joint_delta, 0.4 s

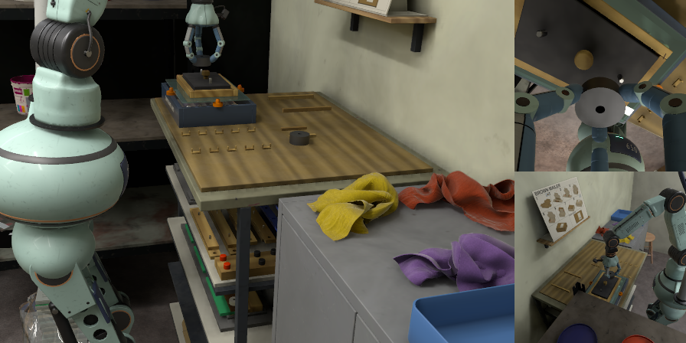R joints -39 15 106 -4 55 130, 356 278 183, 0 -1 -100, 1 -100 1, 42, tips 0 -28 146, 25 15 145, -27 15 146. Torso joints 315. Base. Camera -3 -1356 495, 29 88 -37, 95 -30 3

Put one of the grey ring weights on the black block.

R440597363501537562485t500525488i470484482m533481481 B500500500
